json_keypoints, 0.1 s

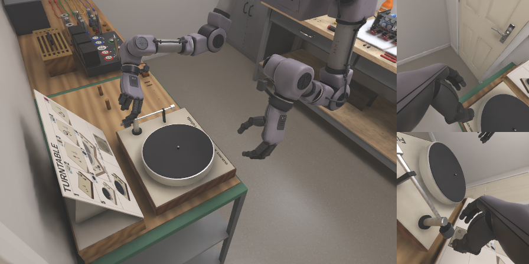R 618 -82 1046, 54 4 -84, -6 100 1, 47, tips 15 16 124, 23 78 126, 5 78 125, -11 40 66, -27 37 59. L 389 305 1141, 39 -49 -78, -23 -87 43, 52, tips 15 -13 124, 24 -81 125, 5 -81 125, -14 -81 122, -35 -80 110. Base. Camera 774 658 1697, -37 -58 -72, -86 51 4
{"right": {"points": [552.9, -86.9, 1146.8, 619.8, -115.1, 1045.6, 615.5, -48.3, 1046.3], "thumb": [14.5, 16.0, 124.2], "index": [23.3, 78.2, 125.6], "middle": [5.0, 77.8, 125.2], "ring": [-11.3, 40.3, 65.9], "little": [-27.0, 37.4, 59.1]}, "left": {"points": [341.6, 362.9, 1234.3, 380.3, 273.0, 1156.1, 397.2, 336.3, 1125.2], "thumb": [15.0, -13.1, 123.9], "index": [23.6, -80.7, 125.1], "middle": [5.0, -80.6, 124.6], "ring": [-13.8, -80.8, 121.6], "little": [-35.1, -80.5, 109.5]}, "base": [0.0, 0.0, 0.000]}

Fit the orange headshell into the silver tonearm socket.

{"right": {"points": [552.6, -87.3, 1148.5, 619.4, -115.4, 1047.2, 615.0, -48.6, 1047.9], "thumb": [14.6, 16.0, 124.2], "index": [23.6, 77.8, 125.6], "middle": [5.0, 76.9, 125.1], "ring": [-11.4, 40.3, 66.0], "little": [-27.4, 37.6, 58.8]}, "left": {"points": [341.5, 363.0, 1234.3, 380.3, 273.0, 1156.1, 397.2, 336.2, 1125.3], "thumb": [15.0, -13.3, 123.9], "index": [23.6, -80.5, 125.1], "middle": [5.0, -80.4, 124.5], "ring": [-14.1, -81.4, 121.6], "little": [-35.2, -80.6, 109.5]}, "base": [0.1, 0.2, 0.000]}
